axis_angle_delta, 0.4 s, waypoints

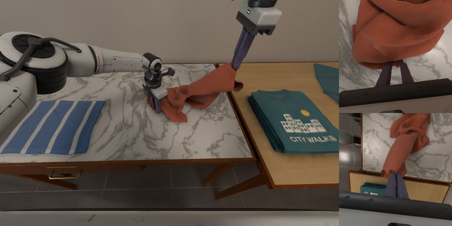R 564 -233 430, -1 -1 -100, 100 2 -1, 4. L 574 64 170, 1 0 -100, -79 -62 -1, 24. Base. Head 0 52. Camera 145 0 685, 62 0 -79, 0 -100 0

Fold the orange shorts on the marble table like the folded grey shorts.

right position: 0.0 0.0 0.0; gripper: 0.1
left position: -0.2 -0.1 -0.4; rotation: 0.08 0.99 0.10 0.8; gripper: 1.0
base: 0.0 0.0 0.0
head: 0.0 -0.2
